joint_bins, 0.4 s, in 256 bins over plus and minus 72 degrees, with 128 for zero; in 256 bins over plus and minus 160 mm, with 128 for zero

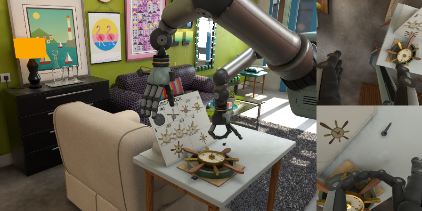R joints 91 21 -116 100 -67 -2 -59, 470 -103 74, -4 -4 -100, -68 -73 6, 0, tips 0 -10 129, 23 97 134, 0 5 131, -23 97 134. L joints 146 52 -142 110 -76 28 -128, 478 366 350, 0 0 -100, 9 -100 0, 126, tips 0 76 145, 23 -74 147, 0 -74 147, -23 -74 147. Torso joints 805. Base. Camera -109 1091 640, 61 -74 -29, -77 -64 1

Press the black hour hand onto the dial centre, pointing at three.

131 134 127 131 128 129 119 54 128 115 130 128 135 124 128 143 129 128 133 124 128 128 128 128 128 128 128 255 128 128 128 128 128 128 128 128 128 128 128 128 128 128 128 128
